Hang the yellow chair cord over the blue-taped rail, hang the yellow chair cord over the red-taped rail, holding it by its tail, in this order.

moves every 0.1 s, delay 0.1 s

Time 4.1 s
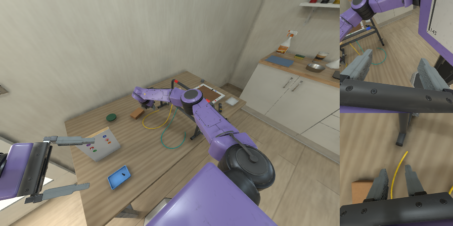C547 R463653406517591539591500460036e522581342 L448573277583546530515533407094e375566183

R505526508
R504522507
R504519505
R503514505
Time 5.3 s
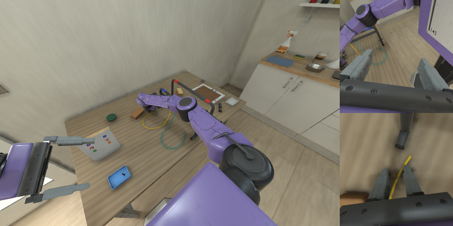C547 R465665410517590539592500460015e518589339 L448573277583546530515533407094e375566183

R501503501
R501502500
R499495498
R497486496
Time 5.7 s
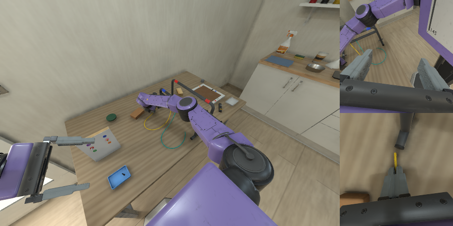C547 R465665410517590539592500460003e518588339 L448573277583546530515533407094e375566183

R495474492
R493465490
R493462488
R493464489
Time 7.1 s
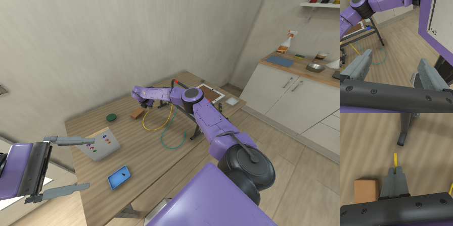C547 R462649405517591539592500460003e523578342 L448573277583546530515533407094e375566183

R520439486499506505500
R522435485499506505500
R522433484499506505500
R523433485499507505500
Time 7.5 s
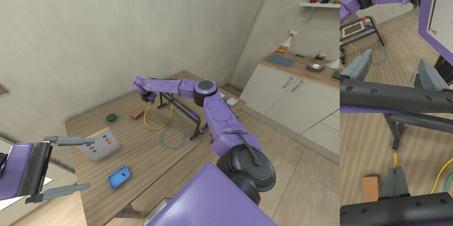C547 R467631401514591539589506455003e535570344 L447573277583546530515533407094e375566183

R526434485499507506500
R530435487499507506500
R534437488499507506500
R538440490499507506500
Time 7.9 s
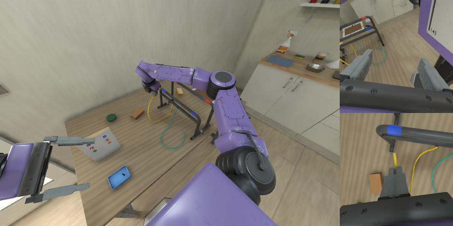C547 R476610397510592537585511449003e547560343 L448573277583546530515533407094e375566183

R543443492498508506500
R548446495498508507500
R552450497499509507500
R555454499499509507500
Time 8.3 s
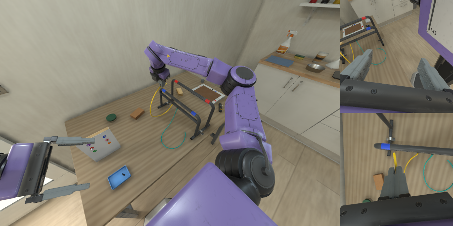C547 R488591394506593536580517442003e560555340 L448573277583546530515533407094e375566183

R559458501499509507500
R561463504499509507500
R563467507499509507500
R565473511499509508500
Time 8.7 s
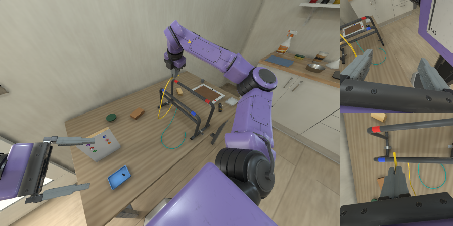C547 R506577394502594535572523435003e573554335 L448573277583546530515533407094e375566183

R567478516499509507500
R568485521500507505500
R568491526502505501500
R567498530503503498500
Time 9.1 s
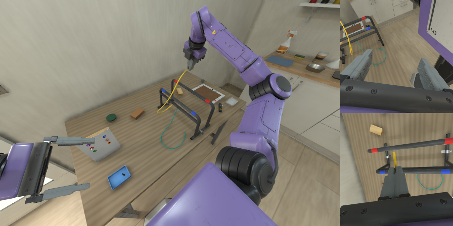C547 R527569399497594535564528429003e583557330 L448573277583546530515533407094e375566183

R566504534504502496500
R563510538504502495500
R562515540504501494500
R560518542504501494500
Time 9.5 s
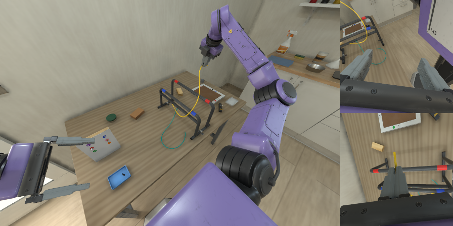C547 R548569409500593538563529428003e587561327 L448573277583546530515533407094e375566183

R559521543504501494500
R556527542505502494500
R552533540505501494500
R546543536505501495500
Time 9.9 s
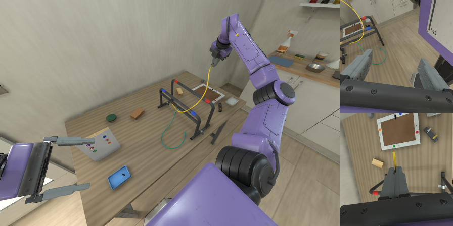C547 R567576422506591541563528428003e587562328 L448573277583546530515533407094e375566183

R539551531503501496500
R528560524501501498500
R518566516499500500500
R507570509497500501500
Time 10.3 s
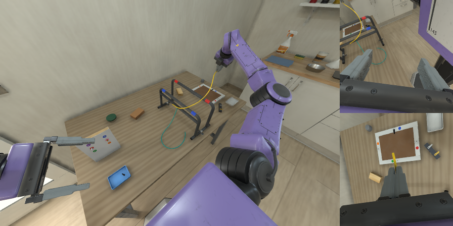C547 R579591433511590543564527428003e586564329 L448573277583546530515533407094e375566183

R499572503497500502500
R493572499497500502500
R489573497497500502500
R487573495496499502500e497515505
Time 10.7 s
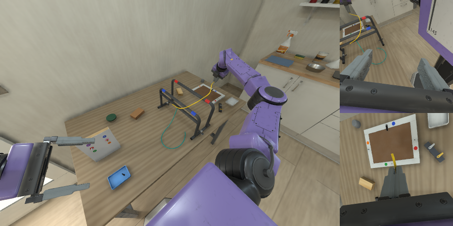C547 R581613435510591540564525427003e586569329 L448573277583547530515533407094e375566183

R487572495496499502500
R488569495496500502500
R488564496497500502500
R490554496497500502500
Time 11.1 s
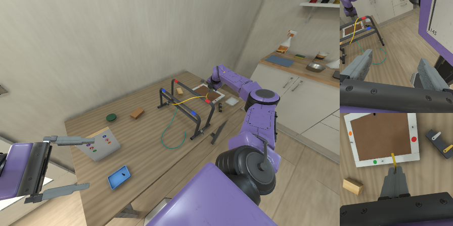C547 R577636433508593536564523426003e584573331 L448573277583546530515533407094e375566183

R492543497
R495527498
hold
R499505499
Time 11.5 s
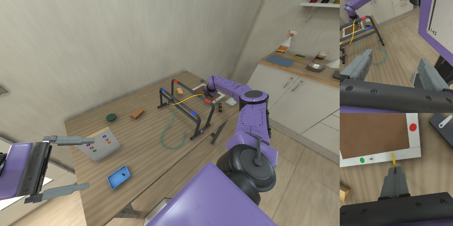C547 R574651433506594534563522426003e580576334 L448573277583546530515533407094e375566183

hold
hold
hold
R500500500500500500533
hold
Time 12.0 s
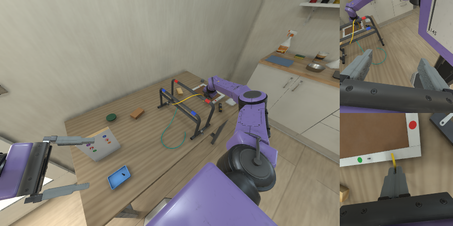C547 R574652432506594534563522426003e580576334 L448573277583546530515533407094e375566183

hold
hold
R501492500
R502479501
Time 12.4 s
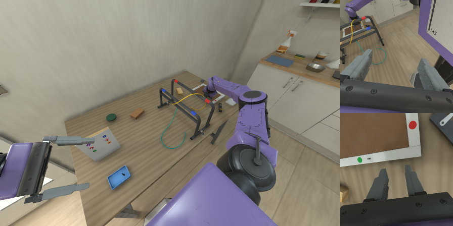C547 R574652432506594534563522426036e580576334 L448573277583546530515533407094e375566183

R504463502
R505450502
R506442499
R506438497
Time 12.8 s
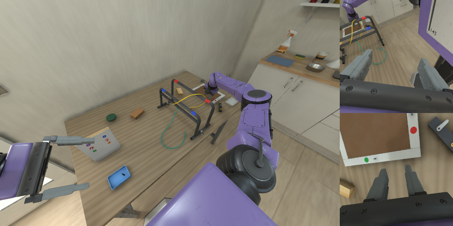C547 R575643433506594534563523426036e582574333 L448573277583546530515532407094e375566183

R507436493
R507435490
R508435487
R508436485
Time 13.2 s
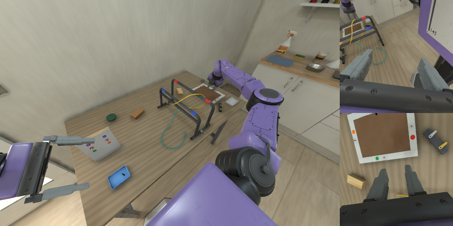C547 R577623431506594534563523426036e586570329 L448573277583546530515532407094e375566183

R508437485
R507440485
R507447487
R505455489
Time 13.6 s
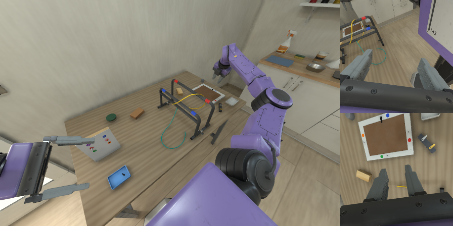C547 R579602427506594534563523426036e589568327 L448573277583546530515533407094e375566183

R503467492
R502480495
hold
hold
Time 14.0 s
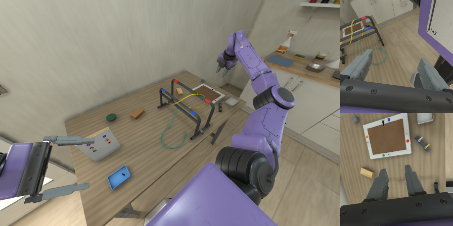C547 R581590424506594534563523426036e590566327 L448573277583546530515533407094e375566183

hold
hold
hold
hold
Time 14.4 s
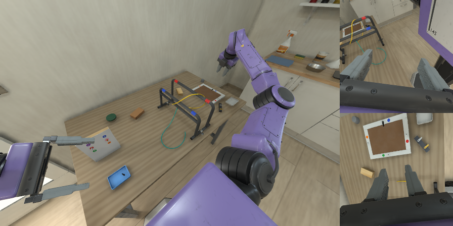C547 R581590424506594534563523426036e589566327 L448573277583546530515533407094e375566183

hold
hold
hold
hold
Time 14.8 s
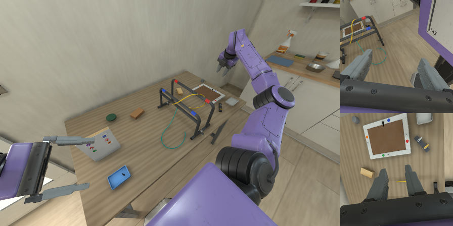C547 R581590424506594534563522426036e589566327 L448573277583546530515533407094e375566183

hold
hold
hold
hold
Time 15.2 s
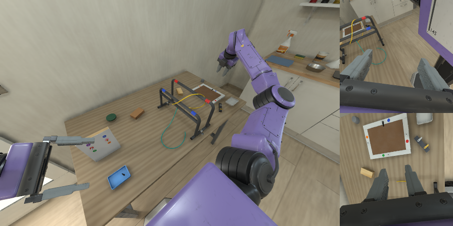C547 R581590424506594534563522426036e589566327 L448573277583546530515533407094e375566183

done
